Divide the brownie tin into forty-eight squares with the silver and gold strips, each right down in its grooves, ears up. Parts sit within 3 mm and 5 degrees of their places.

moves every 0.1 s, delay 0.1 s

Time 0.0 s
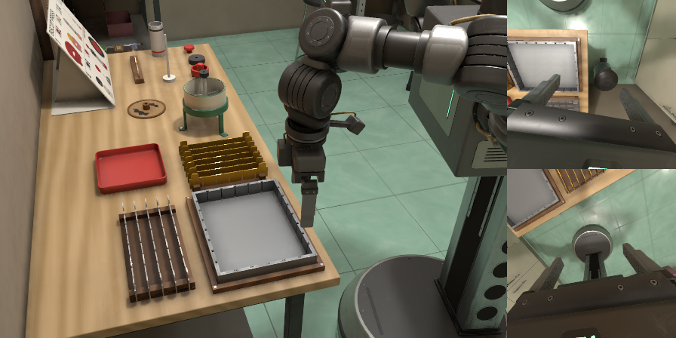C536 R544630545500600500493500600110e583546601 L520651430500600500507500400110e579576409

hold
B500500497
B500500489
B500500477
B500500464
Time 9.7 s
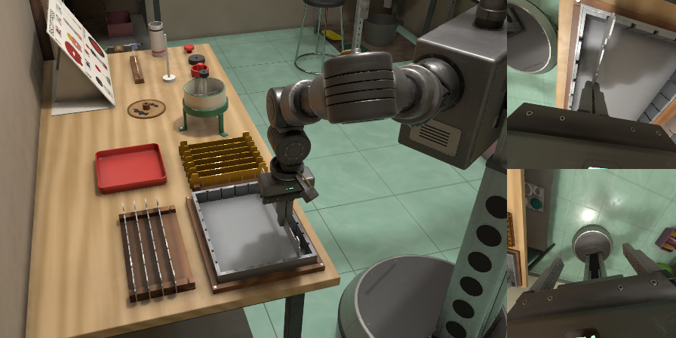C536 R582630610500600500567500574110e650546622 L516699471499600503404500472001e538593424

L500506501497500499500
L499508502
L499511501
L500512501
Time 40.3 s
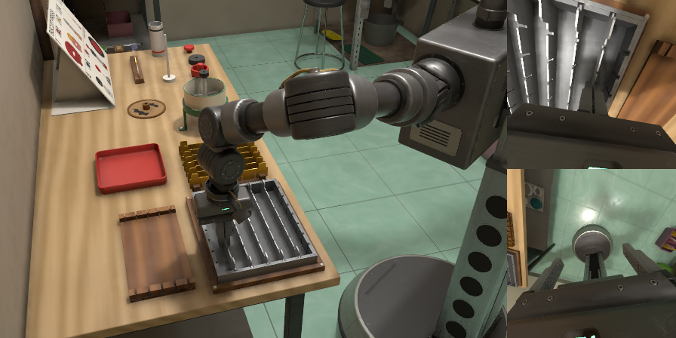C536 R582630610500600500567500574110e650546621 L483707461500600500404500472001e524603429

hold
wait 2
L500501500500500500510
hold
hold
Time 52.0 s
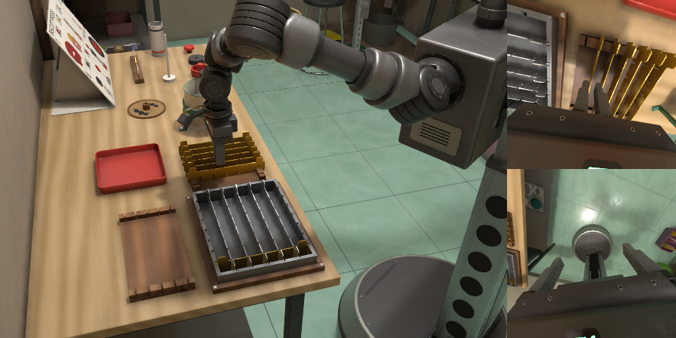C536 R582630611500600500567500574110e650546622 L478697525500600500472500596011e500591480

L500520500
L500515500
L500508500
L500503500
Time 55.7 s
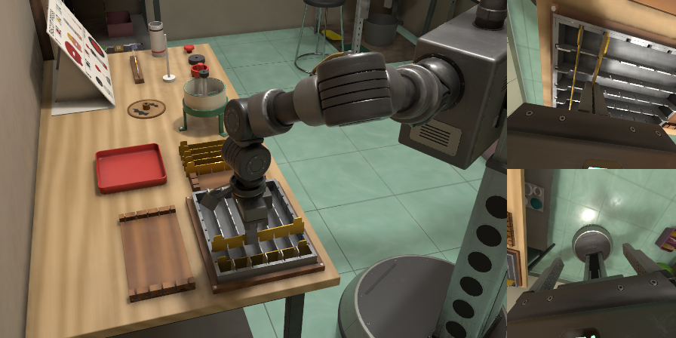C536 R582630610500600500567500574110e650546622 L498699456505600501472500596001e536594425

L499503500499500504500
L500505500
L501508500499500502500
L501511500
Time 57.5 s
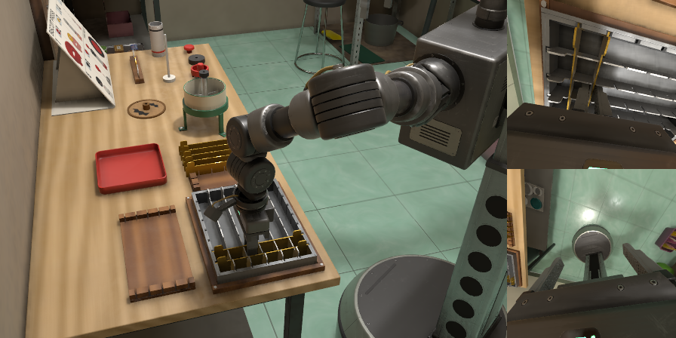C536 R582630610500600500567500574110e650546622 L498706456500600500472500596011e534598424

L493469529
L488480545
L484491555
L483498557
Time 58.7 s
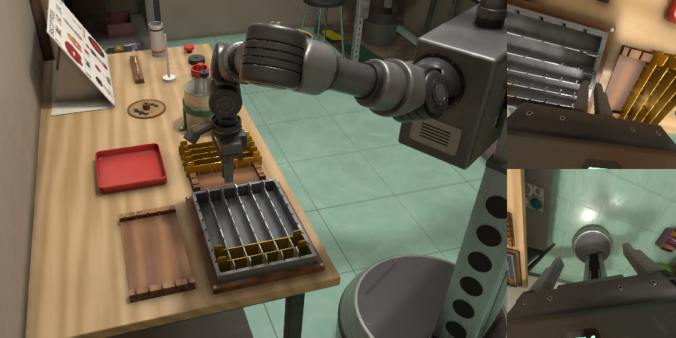C536 R582630610500600500567500574110e650546622 L483694507500600499471501596011e506594459

L485498554
L488499544
L493499527
L497499512
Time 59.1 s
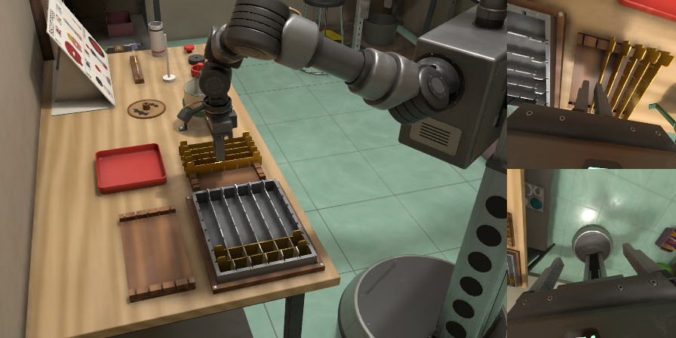C536 R582630611500600500567500574110e650546622 L476694530500600500472500596011e500590484

hold
hold
hold
L499509500
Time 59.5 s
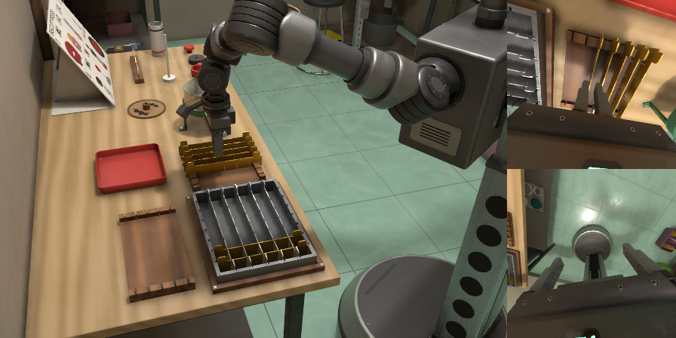C536 R582629610500600500567500574110e650546622 L476694531500600500472500596011e500590484

L499518499
L499524499
L500524500
L500520500
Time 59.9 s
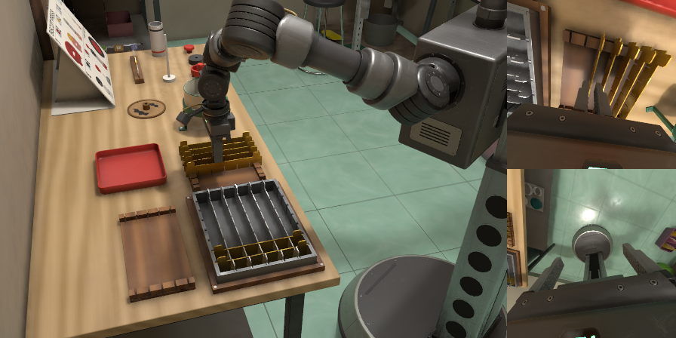C536 R582630610500600500567500574110e650546622 L476701531500600500472500596011e497595486

L501515500
L501509499
hold
L500500500
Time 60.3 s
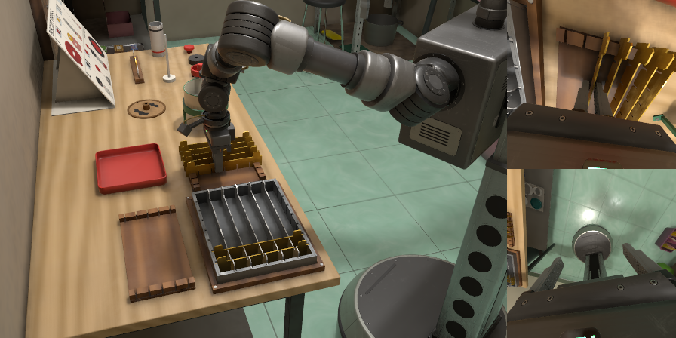C536 R582630611500600500567500574110e650546622 L476706531500600500472500596011e496597486

L500499500500500500489
hold
L500500500
hold
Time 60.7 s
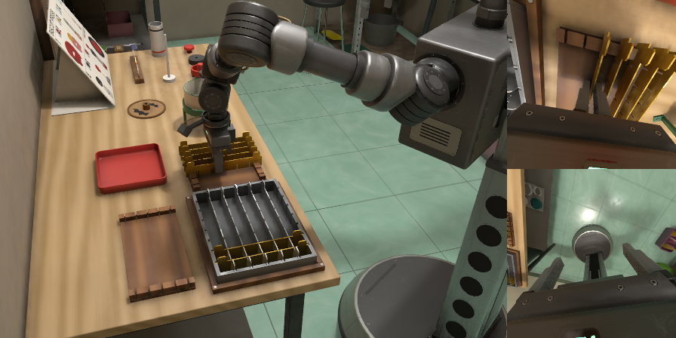C536 R582630611500600500567500574110e650546622 L476706531500600500472500596002e496597486

hold
hold
L500484500
L501469498
L504462487
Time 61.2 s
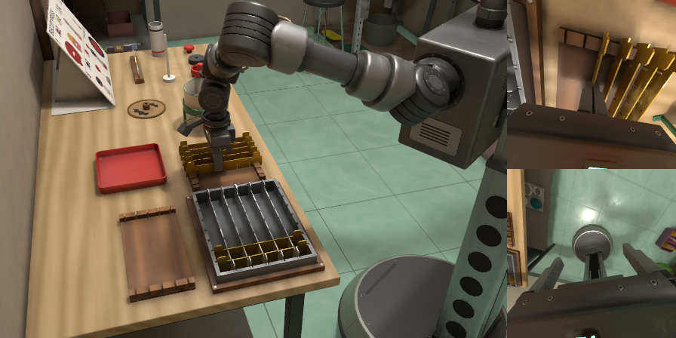C536 R582630611500600500567500574110e650546622 L475703531500600500472500596001e498594485

L508468473
L511480458500500499500
L513492449e514505445
L515499444500500498500e515514440
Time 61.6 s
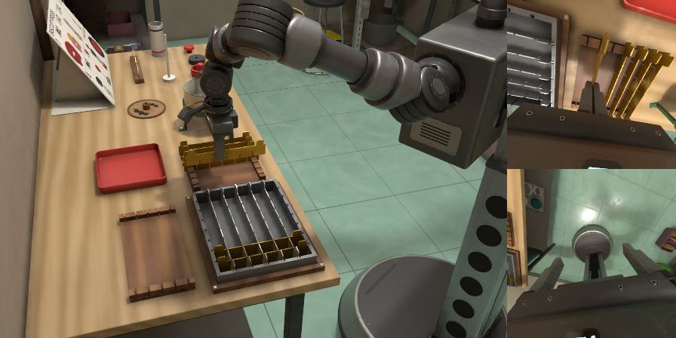C536 R582630611500600500567500574110e650546622 L479692519500600501472500596001e504591468

L516501443
L517500443
L517500444499500499500e525518447
L516500444e531504455
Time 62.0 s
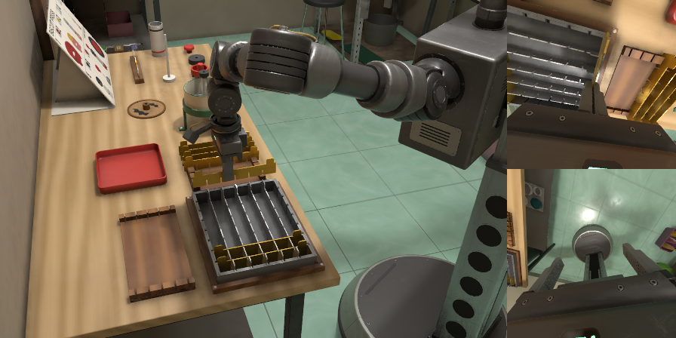C536 R582630610500600500567500574110e650546622 L486692497502600501472499596001e513599444

L516500443500500498500e536495461
L516500443e539489466
L516501445
L513507455499500499500
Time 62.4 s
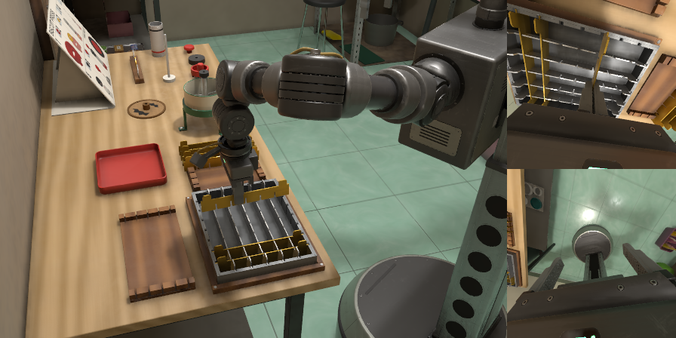C536 R582630611500600500567500574110e650546622 L492692475504600502472499596001e528596430

L509513469
L504511484
L501505494
hold
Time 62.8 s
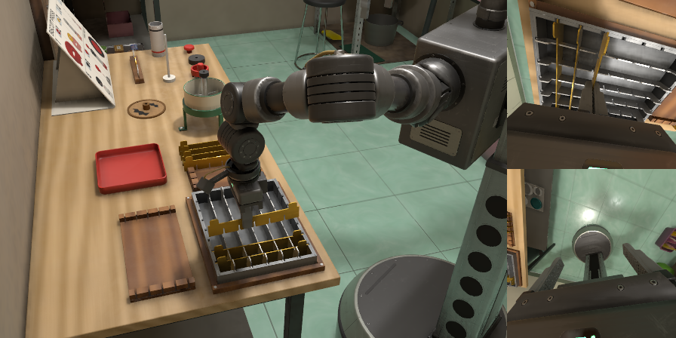C536 R582630610500600500567500574110e650546622 L496696464505600502472500596001e532595427

hold
hold
L500505500
L500510500
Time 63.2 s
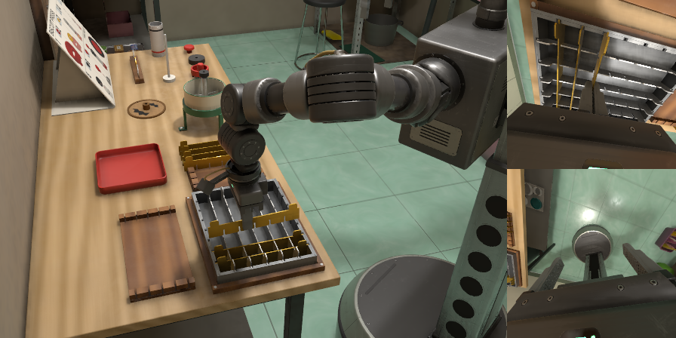C536 R582630610500600500567500574110e650546622 L496696464505600501472500596001e532595427

L499509500
L497504499
L497502499500500502500
L499503500499500504500
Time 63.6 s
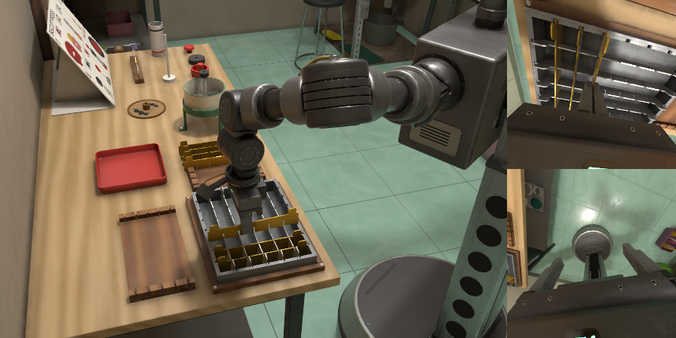C536 R582630610500600500567500574110e650546622 L495699464505600501472500596001e530597427

L500506500499500504500
L500509500499500503500
L501512500
L501512500
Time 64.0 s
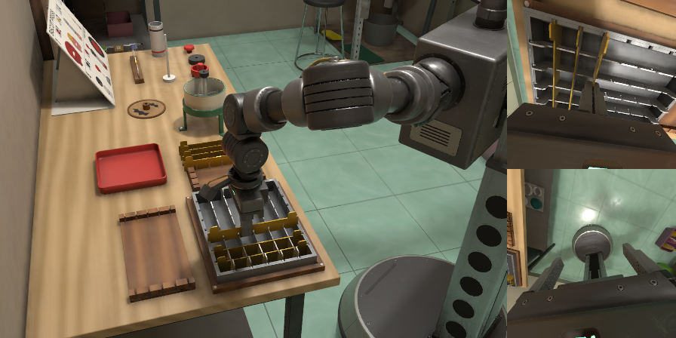C536 R582630610500600500567500574110e650546622 L495702464500600500472500596001e530599427

L501512500
L500511500
L500507500
hold
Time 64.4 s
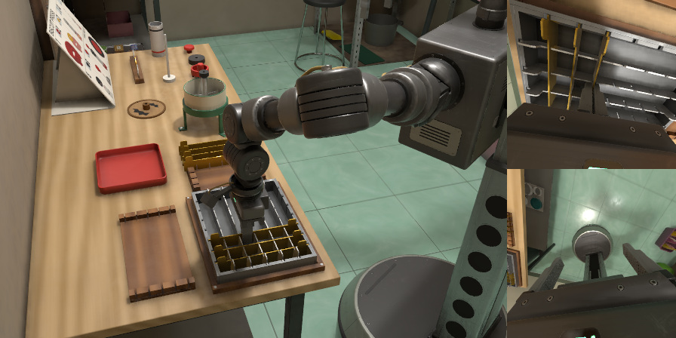C536 R582630610500600500567500574110e650546622 L495706464500600500472500596001e529601427

L501501500
hold
hold
L501501500500500500510
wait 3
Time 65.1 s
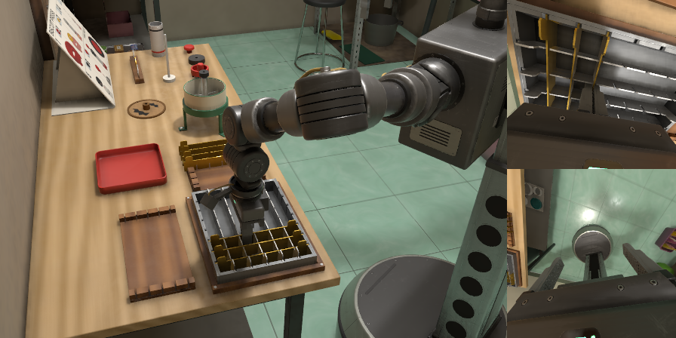C536 R582630610500600500567500574110e650546622 L495707464500600500472500596002e528601427

hold
hold
L500491500
L499476501
L497466510
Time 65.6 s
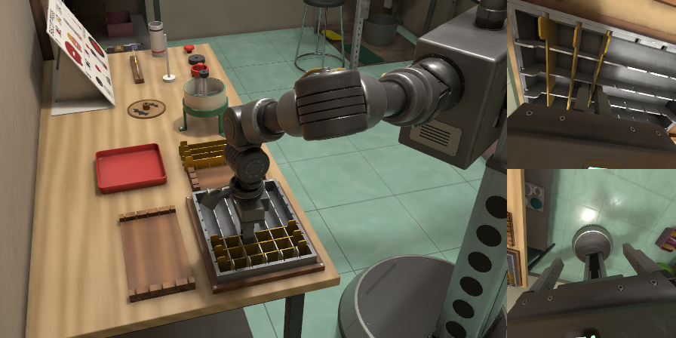C536 R582630610500600500567500574110e650546622 L495705464500600500472500596011e530599427

L493468528
L489480543
L485492550
L484498552e462517529
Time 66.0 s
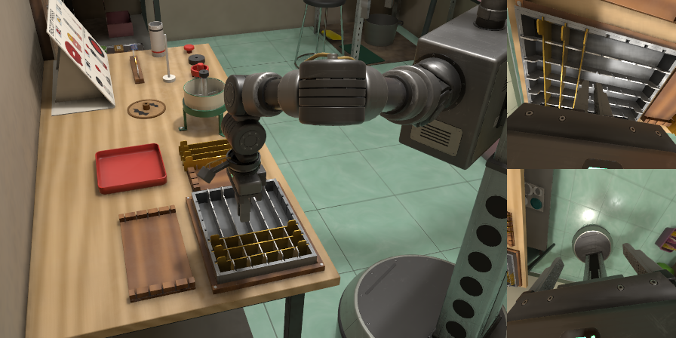C536 R583629611500600500567500574110e650546621 L492694476500600500472500596011e523600432

L485500549e466500537
L486498550e471483546
L486498553e474476554
L485498557
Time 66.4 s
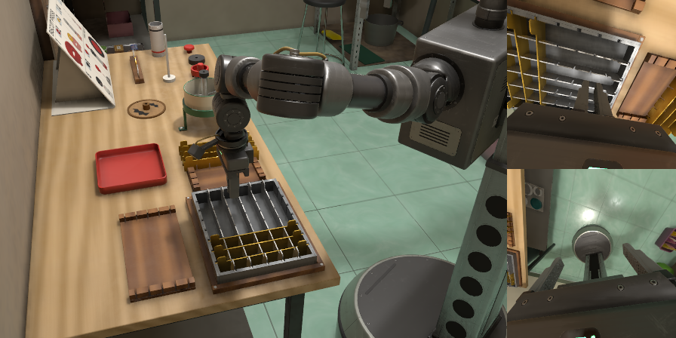C536 R582629610500600500567500574110e650546621 L486694495500600499472501596011e510597449

L483499560
L483499560
L483499559
L484498559
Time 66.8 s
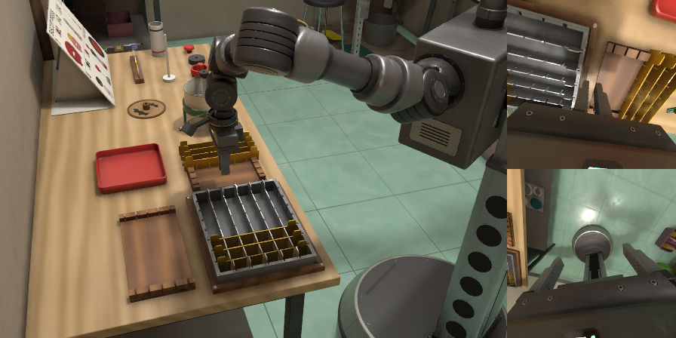C536 R582630610500600500567500574110e650546621 L480694518501600499472501596011e502591474

L486498551
L489499541
L493499524
hold
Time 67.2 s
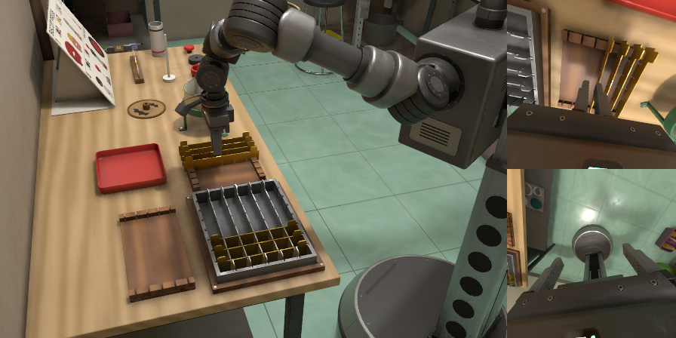C536 R582630611500600500567500574110e650546621 L475694535500600499472501596011e500590488

hold
hold
hold
L500509500
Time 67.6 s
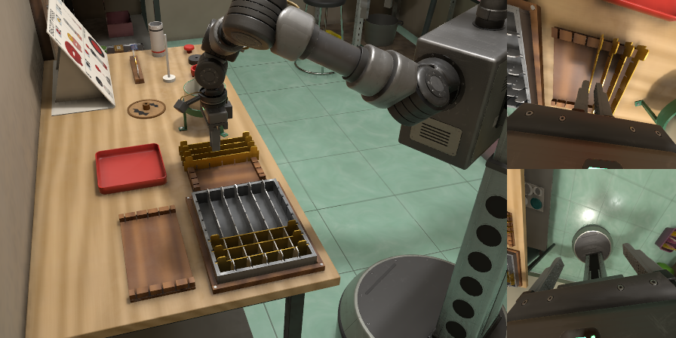C536 R582629610500600500567500574110e650546622 L474693537500600500472500596011e499590491

L500518500
L500525500
L499524500
L500521500
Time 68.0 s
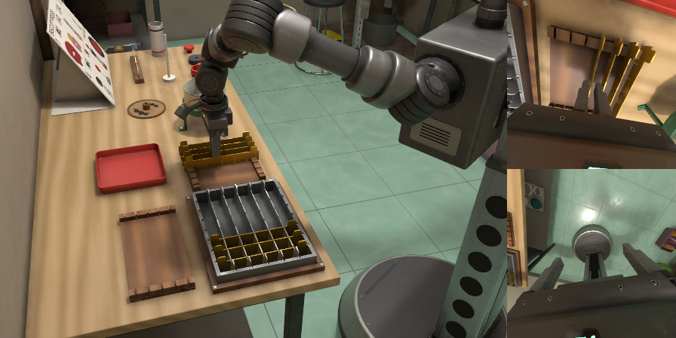C536 R582630610500600500567500574110e650546622 L474701538500600500472500596011e497595492

L500515500
L501508500
hold
hold
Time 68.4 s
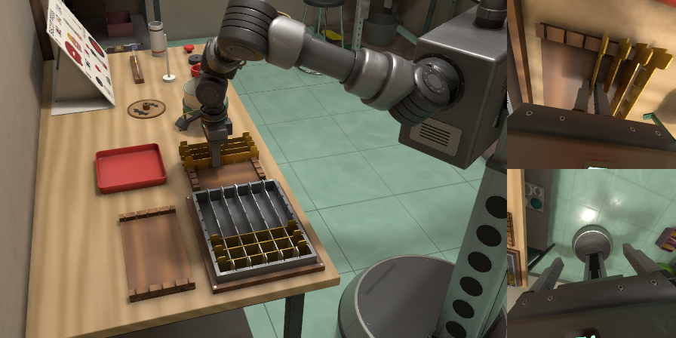C536 R582630611500600500567500574110e650546622 L474706537500600500472500596011e496597493

L500500500500500500489
hold
hold
hold
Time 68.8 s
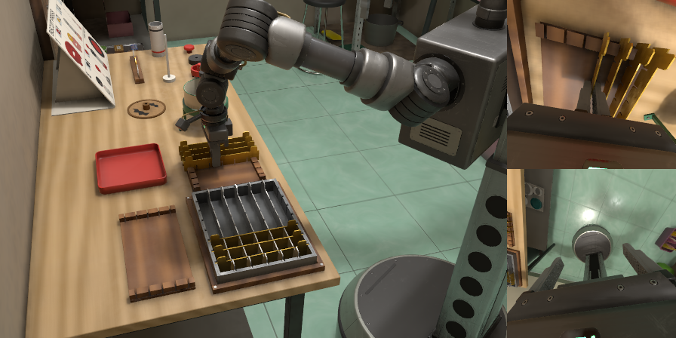C536 R582630610500600500567500574110e650546622 L474706537500600500472500596002e496597493

hold
hold
L500484500
L501469498
L504462488
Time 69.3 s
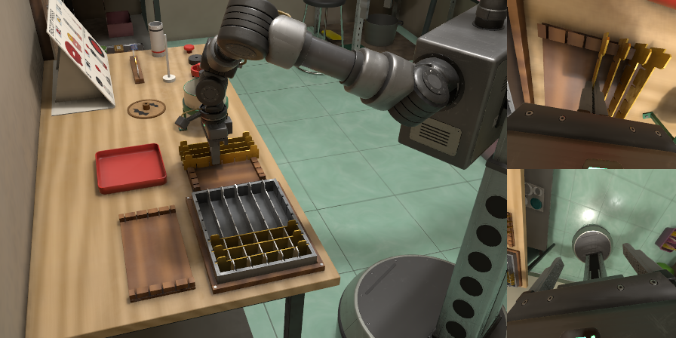C536 R582630611500600500567500574110e650546622 L474700537500600500472500596001e497594492

L508468475
L511480460500500499500
L513492450
L515500445500500498500e511509441
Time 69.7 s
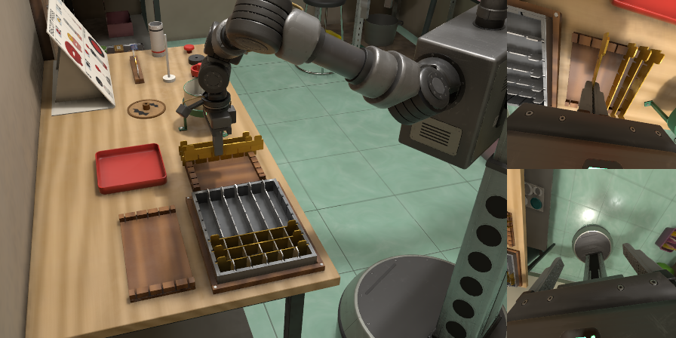C536 R582630611500600500567500574110e650546622 L477692526500600500472500596001e501589481

L516500444e514513439
L516500445500500499500e517515440
L516500444500500499500
L516500444
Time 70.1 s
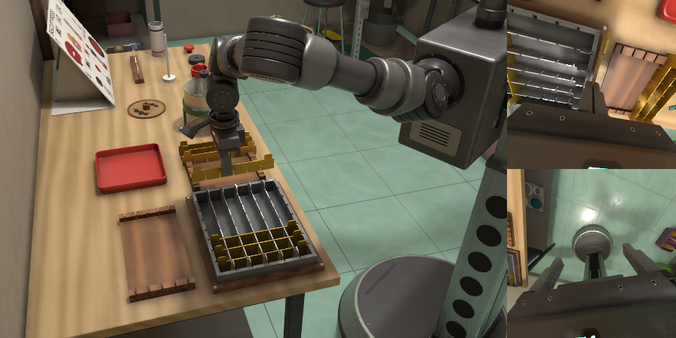C536 R582629610500600500567500574110e650546622 L484692502502600501472499596001e509595452

L516500445500500498500e528516449
L515500445e532504458
L515501447e534495466
L513507457499499499500
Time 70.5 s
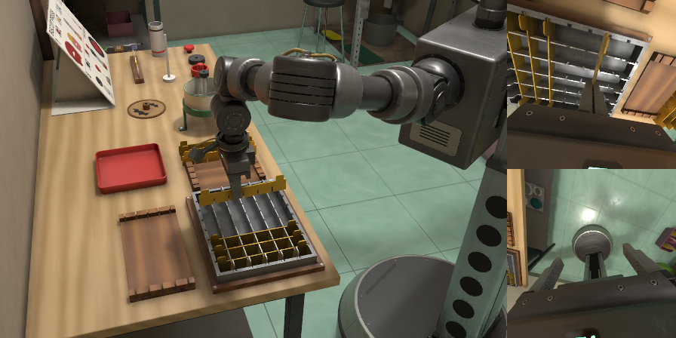C536 R582629610500600500567500574110e650546622 L490692483504600502472499596001e518599437

L509513469
L504512483
hold
hold
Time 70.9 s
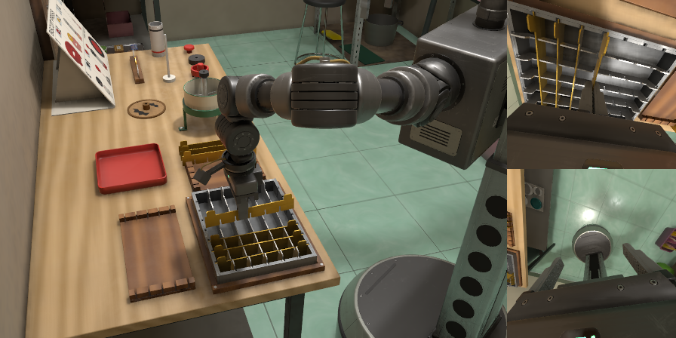C536 R582630610500600500567500574110e650546622 L493696472505600502472500596001e526599430

hold
hold
hold
L499505500
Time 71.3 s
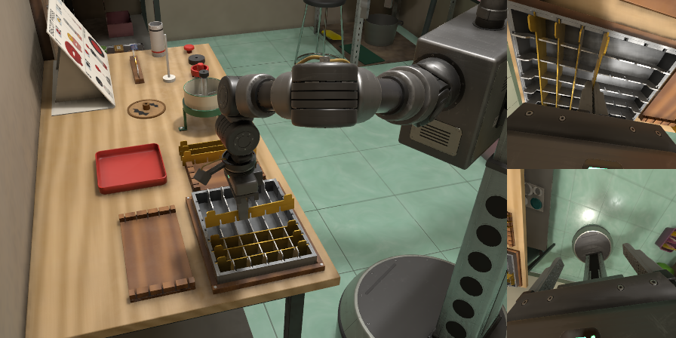C536 R582630610500600500567500574110e650546622 L493696473504600501471500596001e526599430

L499510500500501500500
L498509500
L497504499
L498502499500500502500
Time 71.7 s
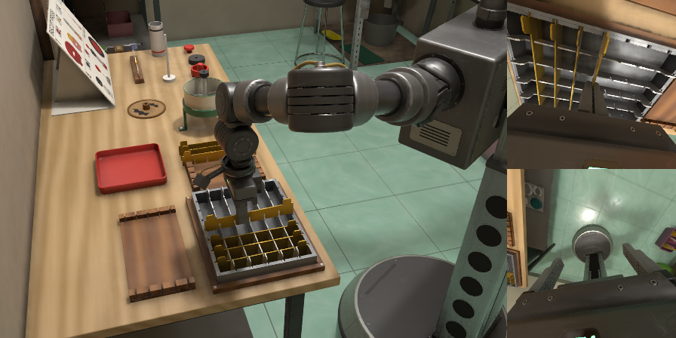C536 R582630610500600500567500574110e650546622 L493699472505600501472500596001e525601430

L499503500499499504500
L500506500499499504500
L501509500499500502500
L501512500
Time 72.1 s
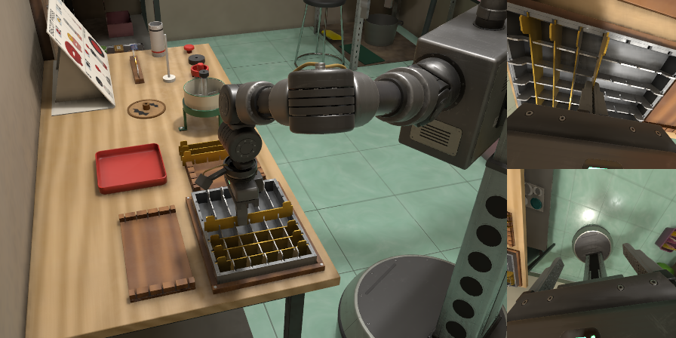C536 R582630610500600500567500574110e650546622 L493701472500600500472500596001e525602429

L501513500
L500512500
L500511500
L500507500
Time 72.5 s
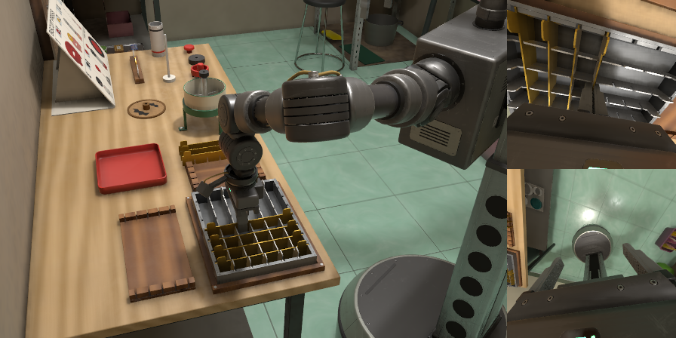C536 R582630610500600500567500574110e650546622 L493706472501600500472500596001e523605429

hold
hold
L501501500500500500510
hold
hold
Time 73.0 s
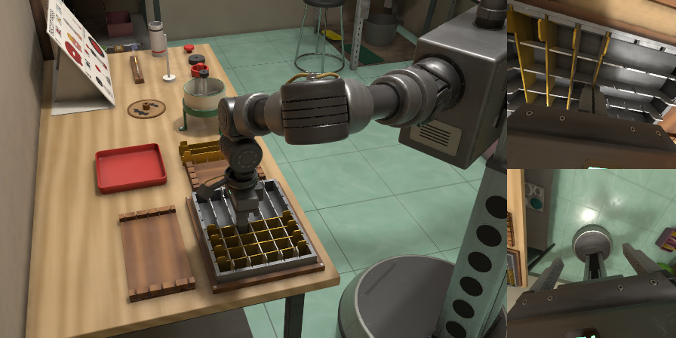C536 R582630610500600500567500574110e650546622 L493707472501600500472500596011e523606429

hold
L500491501
L500476501
L497467510
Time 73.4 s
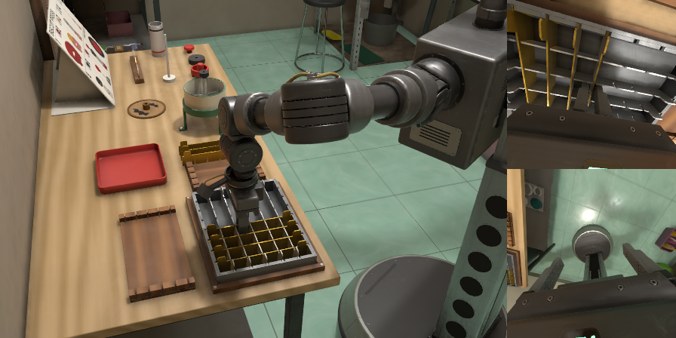C536 R582630610500600500567500574110e650546622 L493703473501600500472500596011e524603429

L493469526
L489479540500500500500e477504521
L486490547e470502531
L485498548e470492540
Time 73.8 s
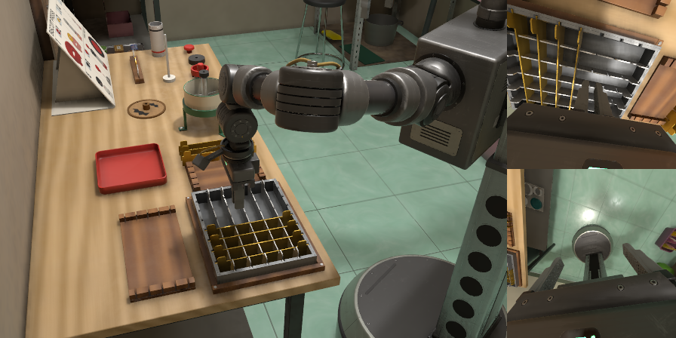C536 R582630610500600500567500574110e650546622 L489694485500600500472500596011e517602437

L485499553
L485498556
L485498558
L484499559
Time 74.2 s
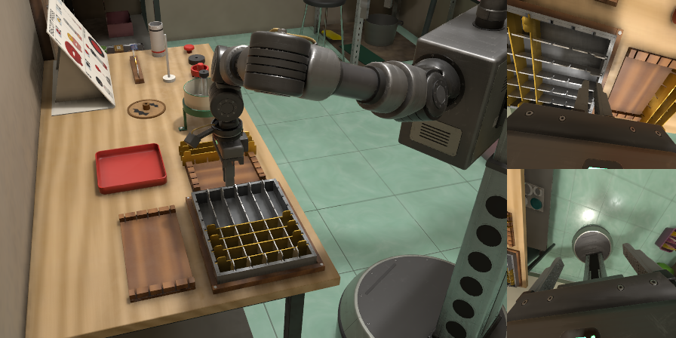C536 R582629610500600500567500574110e650546621 L484694504500600499472501596011e509596452

L484499558
L484499558
L484498558
L485499556
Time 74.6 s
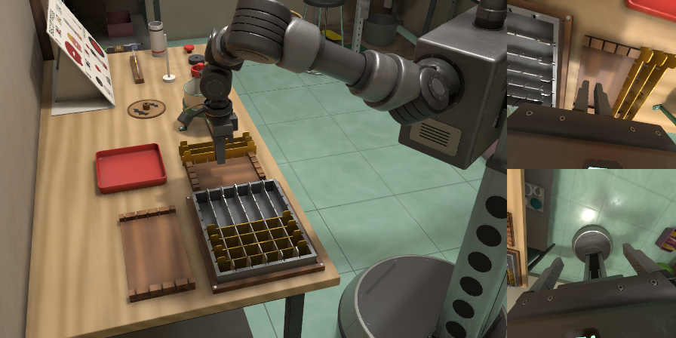C536 R582630610500600500567500574110e650546621 L477694526501600500472500596011e501591476

L487499547
L490499534
L494499518
L498499506
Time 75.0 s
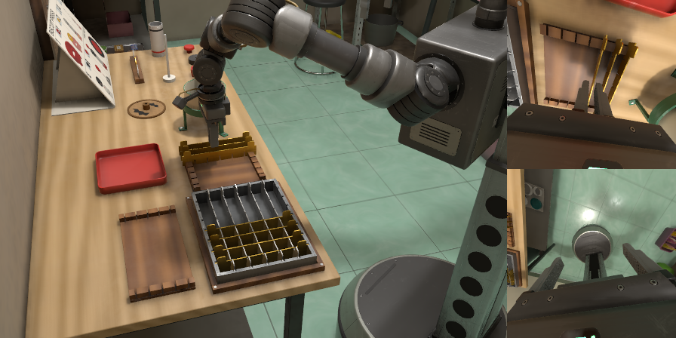C536 R582630611500600500567500574110e650546621 L472694544500600500472500596011e499591497

hold
hold
L500509499
L500519499
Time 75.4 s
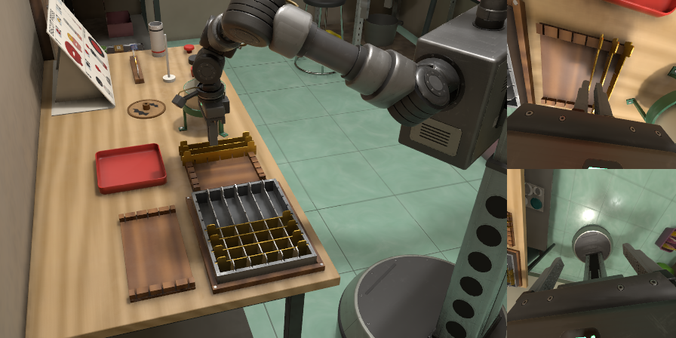C536 R582629610500600500567500574110e650546621 L472694544500600500472500596011e499591496

L500525499
L499524500
L500520500
L500515500
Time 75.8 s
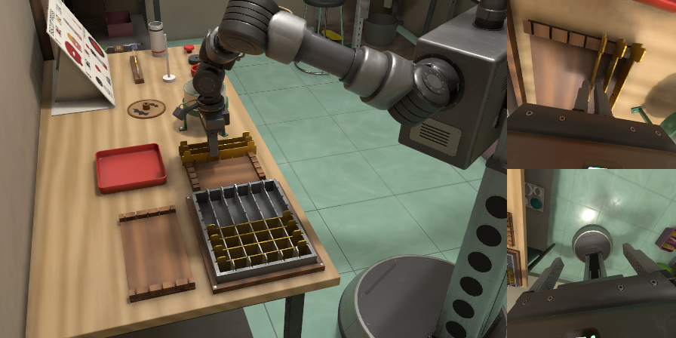C536 R582630610500600500567500574110e650546621 L472704544500600500472500596011e496597498

L500508500
L500503500
hold
L501500500500500500489
hold
